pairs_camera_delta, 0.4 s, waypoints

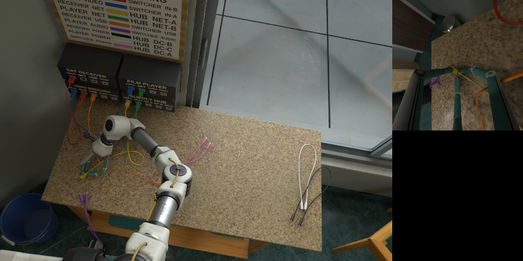R -474 179 1428, -56 68 47, 54 -13 83, 20, tips 0 -20 199, 13 7 199, -13 7 200. Base. Camera 1419, 8 -44 -89

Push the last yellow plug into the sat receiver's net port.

position x=-2 y=+5 z=+7 rotation rx=+0.3 ry=+0.3 rz=-0.1 grip=-1 thumb thumb_x=+0 thumb_y=+0 thumb_z=+0 index index_x=+0 index_y=+0 index_z=+0 middle middle_x=+0 middle_y=+0 middle_z=+0 | base forward=+0 left=+0 turn_left=+0.0
